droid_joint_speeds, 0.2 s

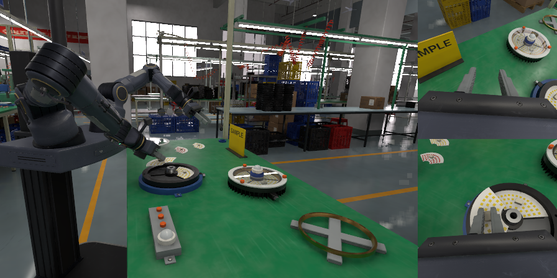R joints 32 65 37 132 2 -28 94, 386 8 89, 39 69 -61, 87 -48 1, 12. L joints 76 50 74 126 46 -34 72, 516 288 204, 80 -11 -59, -14 -99 0, 44. Torso joints 575. Base. Camera 755 -866 385, -19 96 -22, 98 20 3

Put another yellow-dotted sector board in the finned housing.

[-0.01, 0.04, -0.01, -0.02, -0.01, -0.02, -0.01, 0.92, 0.00, 0.00, 0.00, 0.00, 0.00, 0.00, 0.00, 0.60, 0.000, 0.000, 0.000, 0.00]
